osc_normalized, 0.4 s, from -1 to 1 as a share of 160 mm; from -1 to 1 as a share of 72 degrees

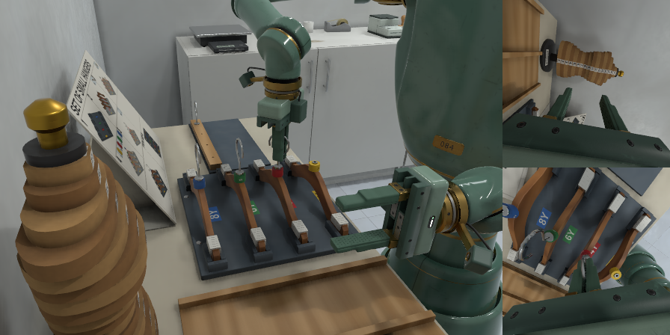R 406 -199 132, 0 0 -100, -91 -42 0, 3. L 540 78 189, 93 -36 0, 0 1 100, 52. Base. Camera 869 321 487, -53 -70 -49, -80 60 0

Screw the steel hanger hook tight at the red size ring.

[0.002, -0.002, 0.001, 0.003, 0.002, 0.186, 0.12, 0.000, 0.000, 0.000, 0.000, 0.000, 0.000, 0.05, 0.000, 0.000, 0.000]
